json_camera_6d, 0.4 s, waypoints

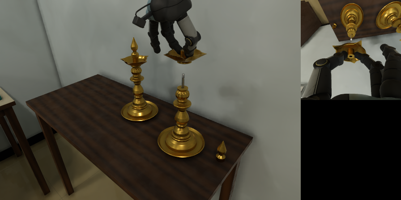R 92 -144 578, 38 67 64, -53 -40 74, 17, tips 0 -21 175, 30 94 176, 0 19 178, -30 95 176. Camera 522, -4 -86 -50
{"arm": {"position": [0.092, -0.144, 0.578], "rotation": [-0.755, 0.624, -0.203, -0.534, -0.404, 0.743], "gripper": 0.017, "thumb": [0.000, -0.021, 0.175], "index": [0.030, 0.094, 0.176], "middle": [0.000, 0.019, 0.178], "ring": [-0.030, 0.095, 0.176]}}

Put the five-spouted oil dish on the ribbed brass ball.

{"arm": {"position": [0.091, -0.136, 0.583], "rotation": [-0.755, 0.624, -0.204, -0.534, -0.404, 0.743], "gripper": 0.002, "thumb": [0.000, -0.002, 0.167], "index": [0.030, 0.094, 0.176], "middle": [0.000, -0.012, 0.163], "ring": [-0.030, 0.094, 0.176]}}
